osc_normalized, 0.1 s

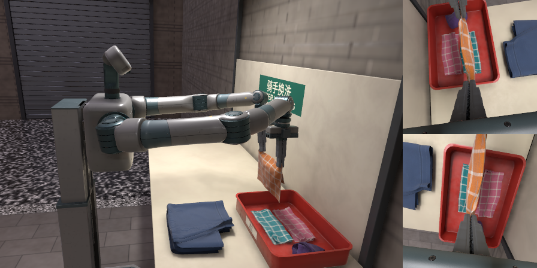R 756 -218 310, 0 -14 -99, 100 0 0, 3. L 758 -30 311, 0 -37 -93, -100 0 0, 2. Base. Camera 169 -1244 775, 21 93 -29, 98 -21 4

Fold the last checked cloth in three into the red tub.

[0.000, 0.000, 0.000, 0.000, 0.000, 0.000, 1.00, 0.000, 0.000, 0.000, 0.000, 0.000, 0.000, 1.00, -0.002, -0.127, 0.000]
